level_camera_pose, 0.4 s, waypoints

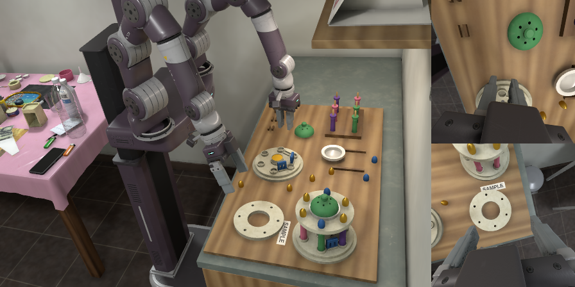R -53 747 866, 30 92 -26, -38 -13 -92, 94. L 126 843 1233, 0 100 -1, 83 0 -56, 24. Base. Camera 944, -8 58 81, 99 14 0
R487687466530592474462487408094 L532711558500600499583500444024 B500500500

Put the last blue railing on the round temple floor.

L531714599500600500589500455024
